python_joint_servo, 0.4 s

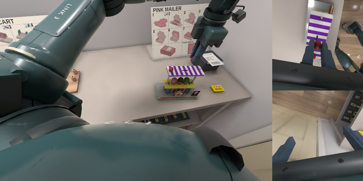R joints 151 70 -117 113 -60 111 -119, 331 -335 1143, 0 0 -100, 30 95 0, 110. L joints 107 11 -98 71 -73 92 -1, 514 26 1021, -1 1 -100, -86 -51 1, 16. Torso joints 357. Base. Head 31 53. Camera 93 38 1277, 52 31 -80, 51 -86 0
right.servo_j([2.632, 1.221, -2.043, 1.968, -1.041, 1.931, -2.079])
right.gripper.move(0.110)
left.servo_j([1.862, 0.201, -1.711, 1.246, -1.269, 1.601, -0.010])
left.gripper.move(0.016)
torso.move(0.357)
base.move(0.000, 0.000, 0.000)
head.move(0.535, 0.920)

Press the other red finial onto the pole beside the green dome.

right.servo_j([2.632, 1.219, -2.042, 1.968, -1.040, 1.930, -2.078])
left.servo_j([1.786, 0.028, -1.735, 1.009, -1.315, 1.562, -0.077])
left.gripper.move(0.000)
head.move(0.534, 0.918)
